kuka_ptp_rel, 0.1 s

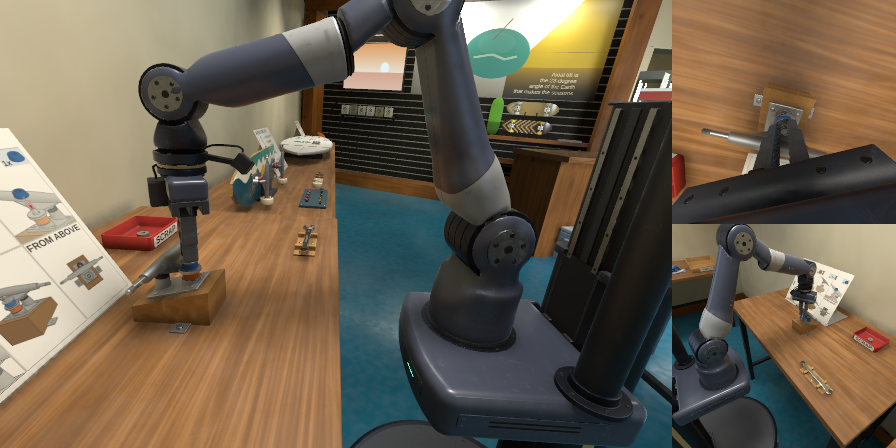R joints -7 33 76 0 71 155, 539 59 106, 0 0 -100, -53 85 0, 13. Torso joints 449. Base. Camera 319 515 323, -1 -95 -33, -100 -2 7

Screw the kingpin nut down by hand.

PTP_REL {A1 -0.06, A2 0.00, A3 -0.09, A4 -0.01, A5 0.08, A6 0.25}
GRIP(0.2)
